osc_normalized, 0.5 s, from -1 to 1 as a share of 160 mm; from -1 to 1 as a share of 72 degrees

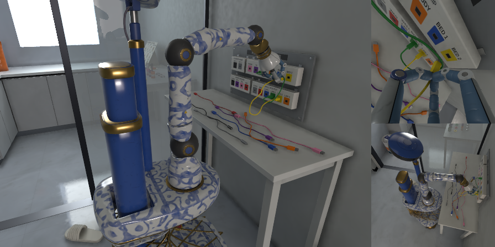R 538 38 224, 67 3 -74, 31 -92 24, 1, tips 0 -9 133, 5 3 131, -7 7 133. Base. Camera -255 -726 443, 37 84 -39, 91 -41 -1

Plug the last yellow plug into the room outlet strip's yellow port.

[0.019, -0.003, -0.001, 0.016, -0.073, -0.164, 1.00, 0.000, 0.000, 0.000, 0.000, 0.000, 0.000, 0.000, 0.000, 0.000, 0.000, 0.000, 0.000]
